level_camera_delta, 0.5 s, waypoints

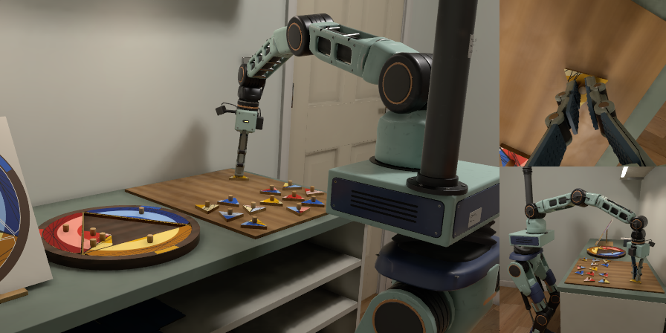R -17 370 1589, -9 100 0, 1 0 100, 11. Base. Camera 410, 1 22 98, 100 -4 0

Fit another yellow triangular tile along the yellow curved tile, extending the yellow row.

R492466480500505500496 B500500500
